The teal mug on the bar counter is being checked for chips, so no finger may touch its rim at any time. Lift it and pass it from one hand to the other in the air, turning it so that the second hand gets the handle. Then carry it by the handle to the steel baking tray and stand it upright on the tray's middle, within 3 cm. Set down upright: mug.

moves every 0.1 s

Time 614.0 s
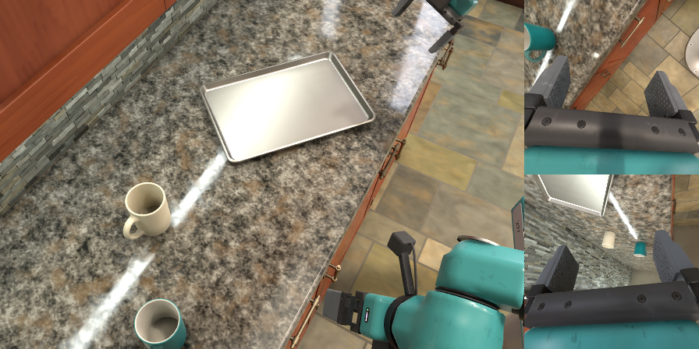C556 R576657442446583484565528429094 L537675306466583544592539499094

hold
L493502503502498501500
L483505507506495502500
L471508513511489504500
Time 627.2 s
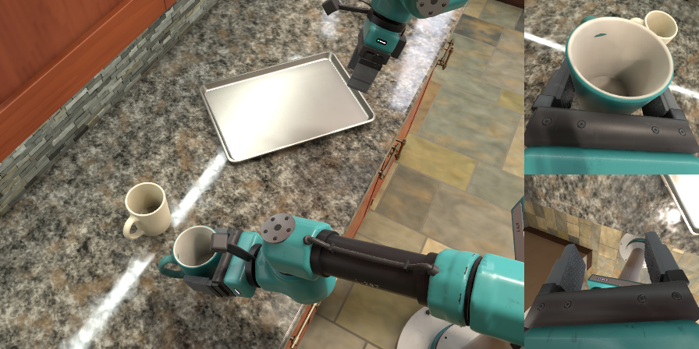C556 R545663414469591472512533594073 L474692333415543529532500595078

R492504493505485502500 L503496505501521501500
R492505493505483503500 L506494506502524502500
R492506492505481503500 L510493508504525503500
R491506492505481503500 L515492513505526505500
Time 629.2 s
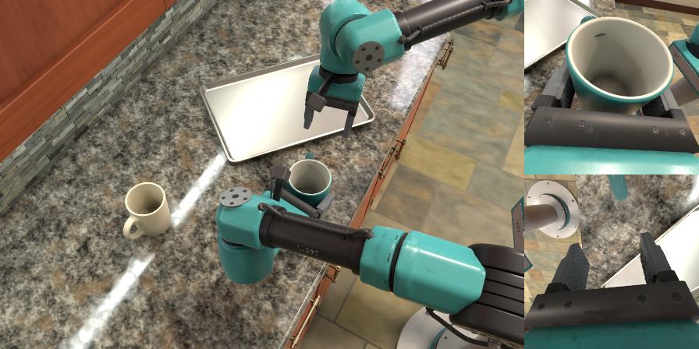C556 R532679397492595470404500528064 L525691369560526576579499438078

R499504496500493500500 L513503509500514500500
R500503498501495500500 L508502505501508500500
R500501499 L504501503501504500500
L500500500500501500500
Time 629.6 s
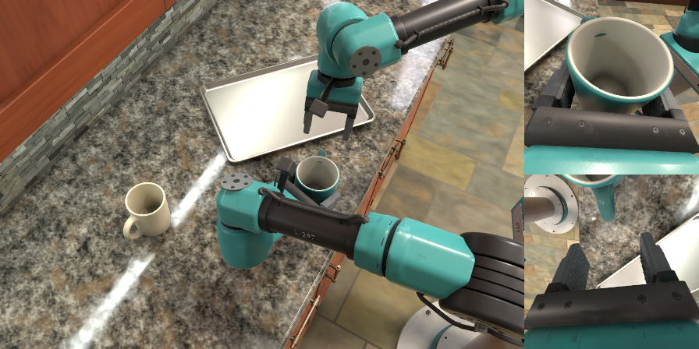C556 R532680396494595470402500522064 L527692371568526569571500430078

L499500500
hold
R500503499499500501480
R499508495
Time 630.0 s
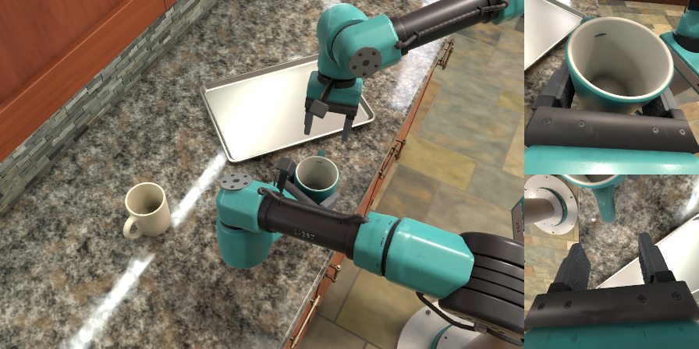C556 R532681396493595470402499522057 L527692371568526569571500430078

R498514490500501501478
R497518486500502501500
R497519486499502501491
R497517488
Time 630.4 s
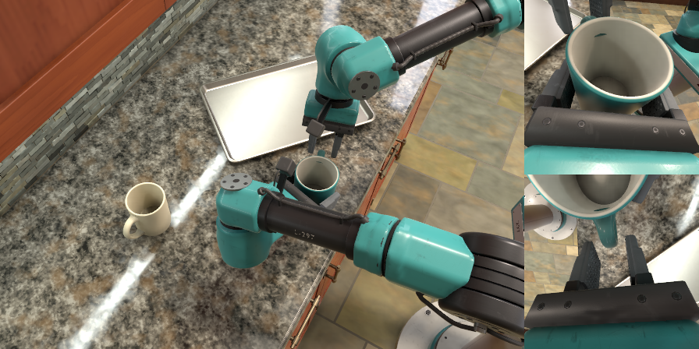C556 R530689390491595469403498524034 L527692371568526569571500430078

R498513490500500501494
R498509493
R499506495500500500500
hold
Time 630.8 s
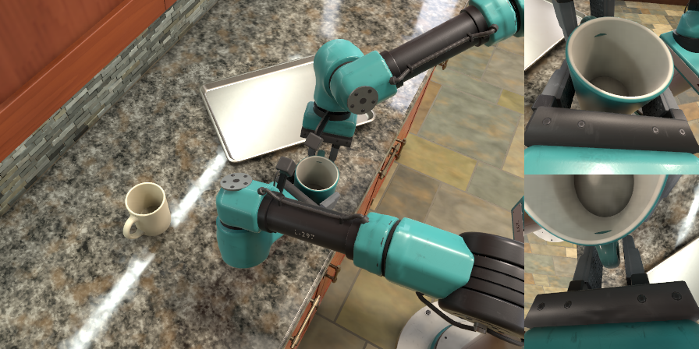C556 R530692387490595469403498524028 L527692371568526569571500430078

hold
R500500500500500500472
hold
hold
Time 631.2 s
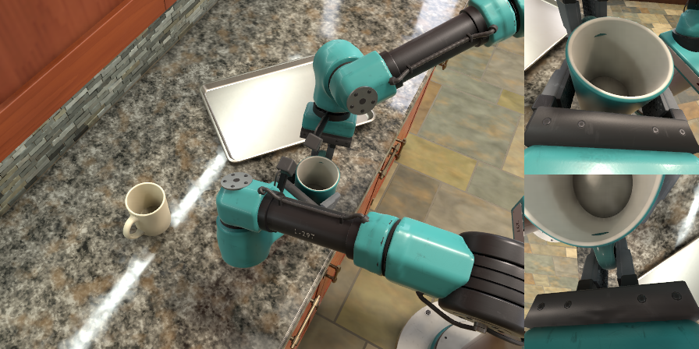C556 R529692387490595469403498524014 L528692371568526568571500429078

hold
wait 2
L499500500500499499510
hold
hold
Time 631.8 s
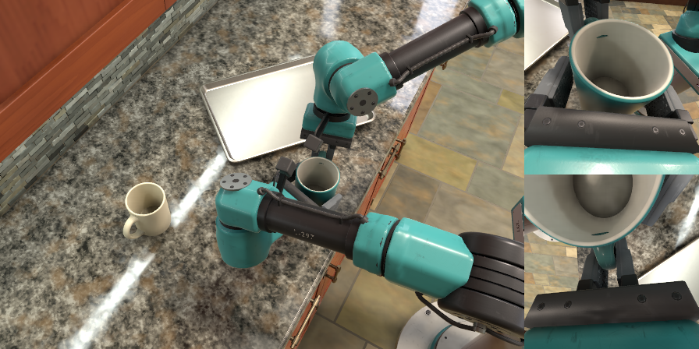C556 R530693387491595470403498524014 L527692371568525569571500430088

hold
L497500498
L492500492
R500499505499502500500 L485499484500499500506
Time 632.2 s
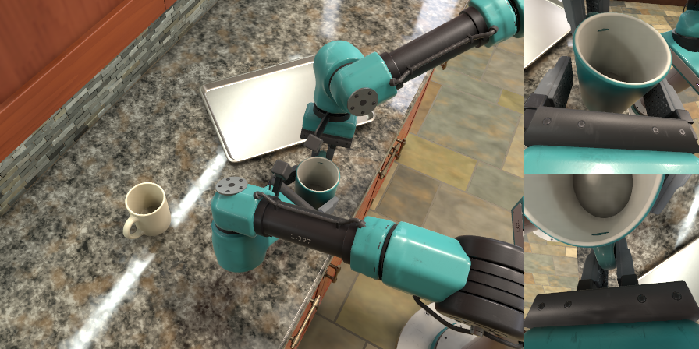C556 R530693387491595470403498524014 L525692369568525569572499430088

R500499514499505500500 L479498477500497500500
R501500527500510500500 L478496470500491500500
R502501540500517500500 L482493464500483500500
R502501548499522500500 L490489459500477501500
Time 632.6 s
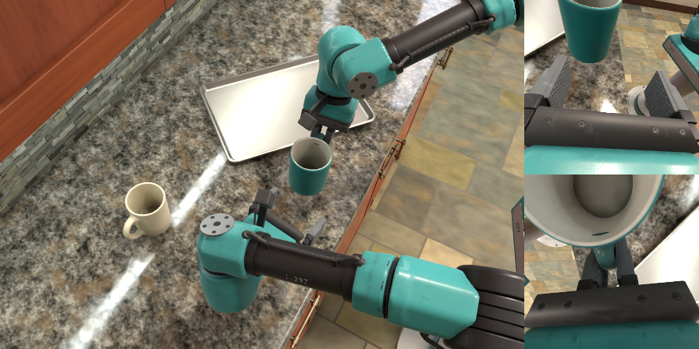C556 R530693401485595472410498543014 L517690355554525580583500444094

R501503550499525500500 L500487456500475500500
R501504549499527500500 L509487456500477500500
R502504547500528500500 L513489461500480500500
R502506546500527500500 L513492471500484500500
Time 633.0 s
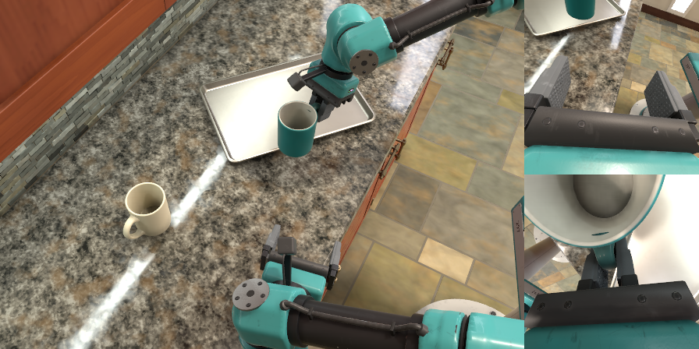C556 R530695422476595480435499576014 L521685337525525594597500475094

R502507546500527500500 L510494479500488500500
R501511547499527500500 L506497488499493500500
R502514548500527500500 L503499495499497500500
R502518547500525500500
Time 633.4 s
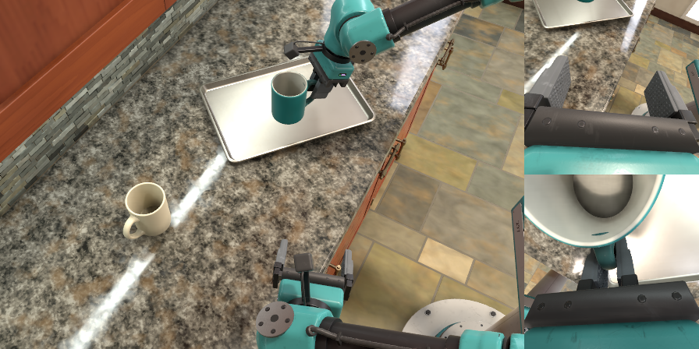C556 R531701443471595491470500595014 L523683333516526595599500484094

R502522544500523501500 L499500500
R502524537500517501500
R501521523500508501500 L500500500
R500514511
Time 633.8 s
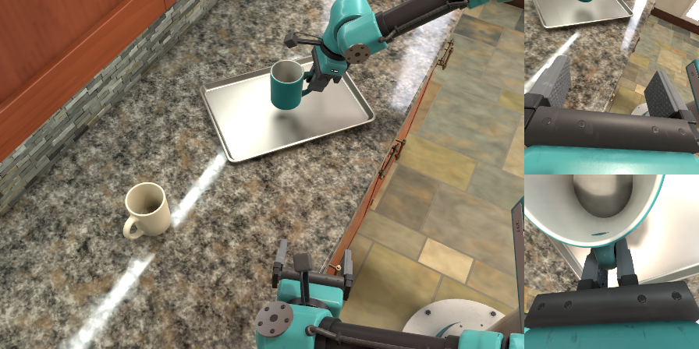C556 R531711457469595497490500600014 L523683333516526595599499484094

R500506504500501500500
hold
hold
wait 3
R500498500
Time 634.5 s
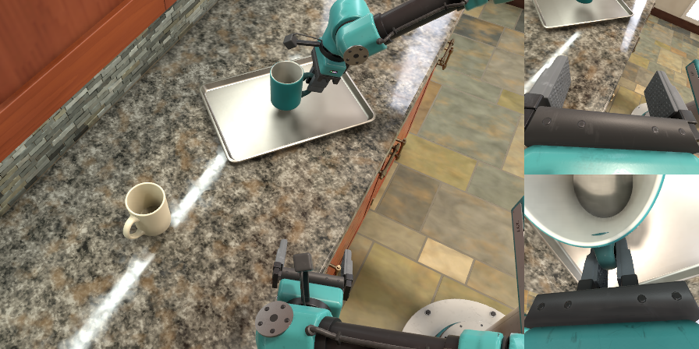C556 R531711457470595497491500600014 L523683333516526595599499484094

hold
hold
hold
R500506500
R499513500
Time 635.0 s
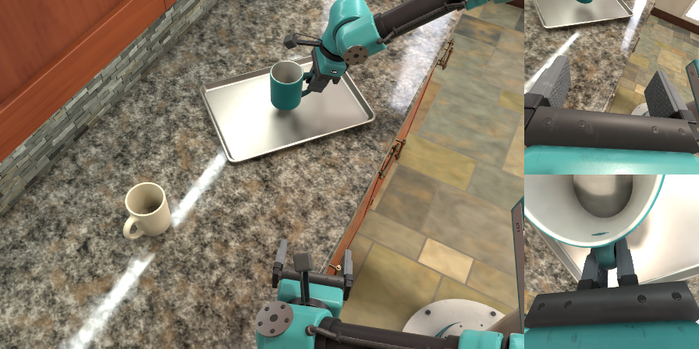C556 R531712457470595497491500600014 L523683333516526595599499484094

R499515500500500502500
R500511500
R501509500
R500506500
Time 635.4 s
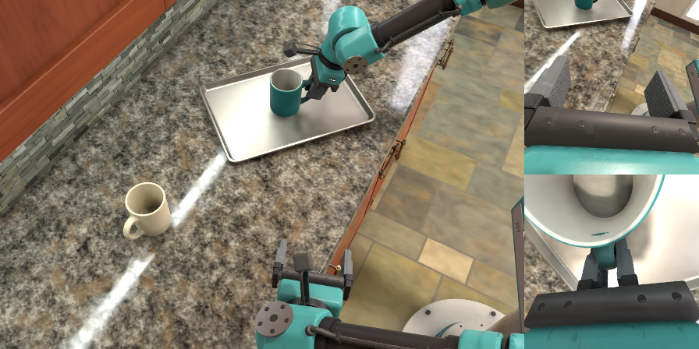C556 R531718457468595497491500600014 L523683333516526595599499484094

R500503500
hold
hold
R500502500500500499522
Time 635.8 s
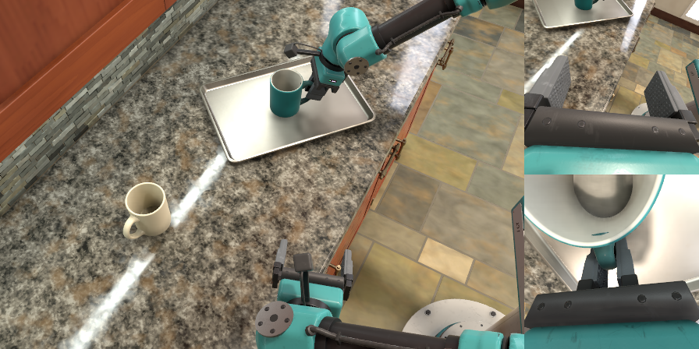C556 R531718457467595497491500600014 L523683333516526595599499484094

hold
hold
hold
hold
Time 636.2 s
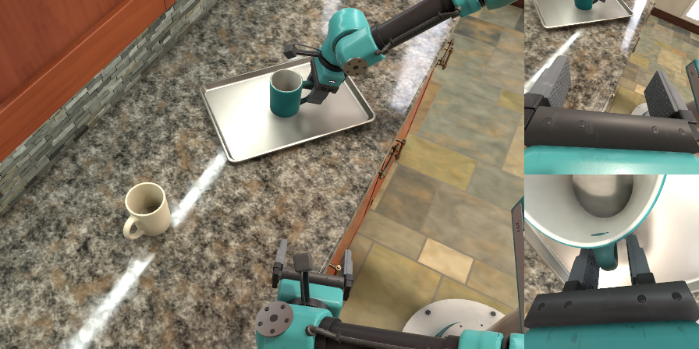C556 R531719457468595497491500600036 L523683333516526595599499484094

hold
R504496501500500500512
R510490501
R518480502500500500516
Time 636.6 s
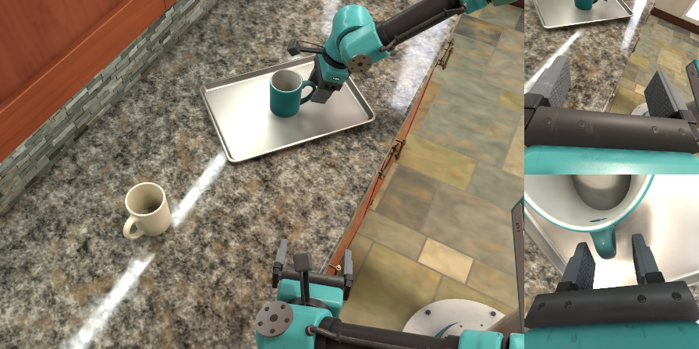C556 R534716458468595497491500600052 L523683333516526595599499484094

R526470502
R529463502500500500507
R529462502
R523468502500500500508
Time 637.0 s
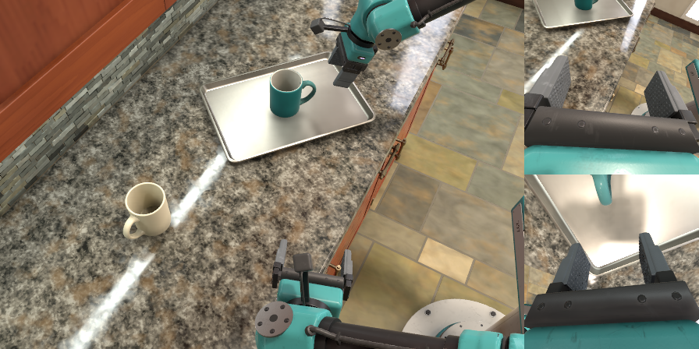C556 R546700459468595497491500600067 L523683333516526595599499484094

R517476501
R509487500
R504495500
hold
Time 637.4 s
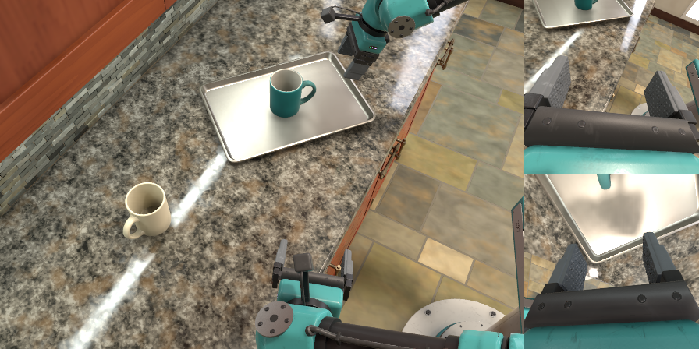C556 R550695459468595497491500600070 L523683333516526595599499484094

hold
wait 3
R499500500
hold
hold
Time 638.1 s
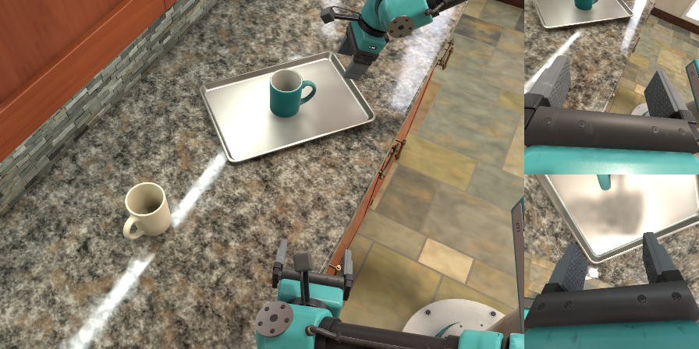C556 R550695459468595497491500600070 L523683333516526595599499484094

hold
hold
hold
hold
